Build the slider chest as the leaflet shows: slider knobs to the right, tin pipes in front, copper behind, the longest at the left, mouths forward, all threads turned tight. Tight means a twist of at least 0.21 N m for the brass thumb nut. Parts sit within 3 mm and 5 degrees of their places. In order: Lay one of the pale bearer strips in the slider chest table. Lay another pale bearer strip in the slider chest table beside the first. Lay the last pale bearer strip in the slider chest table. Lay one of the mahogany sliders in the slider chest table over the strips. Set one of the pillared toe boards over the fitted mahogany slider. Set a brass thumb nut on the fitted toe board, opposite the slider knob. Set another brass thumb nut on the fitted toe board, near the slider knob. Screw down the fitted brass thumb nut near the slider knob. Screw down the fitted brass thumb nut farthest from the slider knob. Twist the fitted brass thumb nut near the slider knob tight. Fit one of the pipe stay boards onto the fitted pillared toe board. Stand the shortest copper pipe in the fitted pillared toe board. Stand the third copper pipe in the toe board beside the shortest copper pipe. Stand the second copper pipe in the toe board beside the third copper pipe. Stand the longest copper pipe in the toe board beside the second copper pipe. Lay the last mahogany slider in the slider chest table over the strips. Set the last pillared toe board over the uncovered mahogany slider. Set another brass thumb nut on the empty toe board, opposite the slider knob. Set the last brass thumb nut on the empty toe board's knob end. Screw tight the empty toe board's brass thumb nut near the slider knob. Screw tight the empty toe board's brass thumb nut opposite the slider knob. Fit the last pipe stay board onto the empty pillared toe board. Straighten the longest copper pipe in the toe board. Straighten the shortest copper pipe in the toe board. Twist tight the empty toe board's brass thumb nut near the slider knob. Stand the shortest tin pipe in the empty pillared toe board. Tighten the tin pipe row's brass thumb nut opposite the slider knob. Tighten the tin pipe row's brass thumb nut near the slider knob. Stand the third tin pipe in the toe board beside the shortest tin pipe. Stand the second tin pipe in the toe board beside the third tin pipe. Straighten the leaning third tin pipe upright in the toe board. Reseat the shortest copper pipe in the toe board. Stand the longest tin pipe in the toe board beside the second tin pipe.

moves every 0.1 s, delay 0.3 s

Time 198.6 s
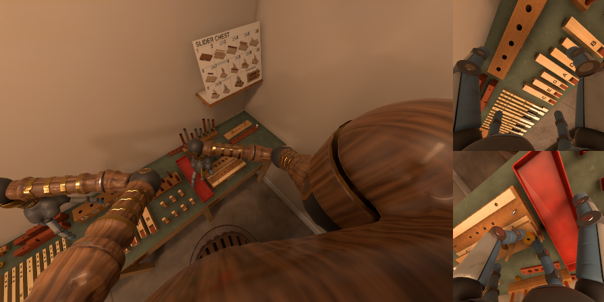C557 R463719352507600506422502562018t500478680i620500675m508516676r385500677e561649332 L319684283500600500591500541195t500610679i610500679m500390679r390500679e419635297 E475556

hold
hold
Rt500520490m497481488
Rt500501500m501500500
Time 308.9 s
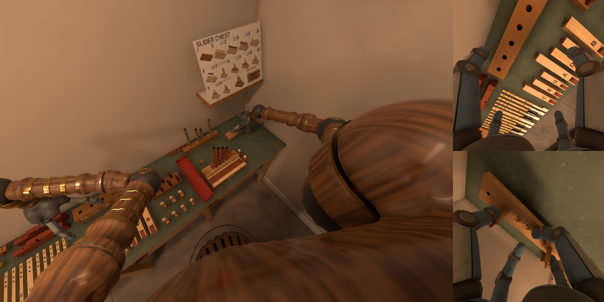C557 R525718445469587539422500438151t500410680i522500679m501580681r477500678e605615340 L320685283500600500591500541195t500610679i610500679m500390679r390500679e420635296 E475556

R510476450
R510477450
R510478449499498500500
R507481448
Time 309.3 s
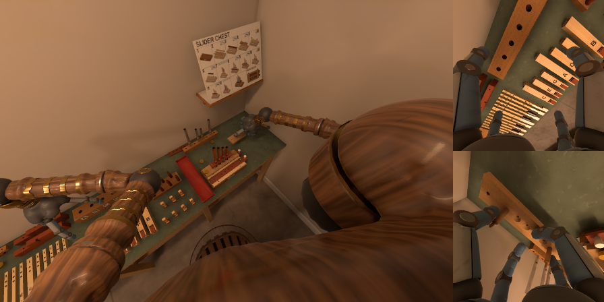C557 R529707425469586539422500438151t500410680i522500679m501580681r477500678e621611327 L319685283500600500591500541195t500610679i610500679m500390679r390500679e420635296 E475556

R504486448
R497492448
R490497449500499499500
R479502452500500499500
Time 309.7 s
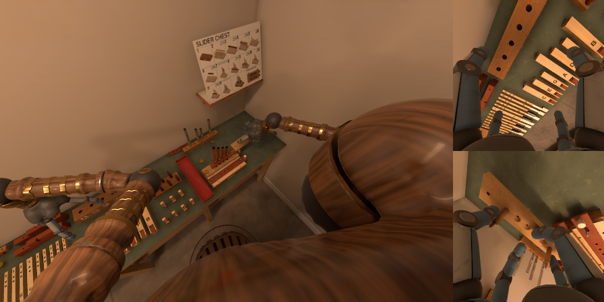C557 R533697403468586539423500437151t500410680i522500679m501580681r477500678e634609312 L319684283500600500591500541195t500610679i610500679m500390679r390500679e420635297 E475556

R470506455
R465508458499501500500
R463508459498501499500e480533497
R461508461499501499500e478526509
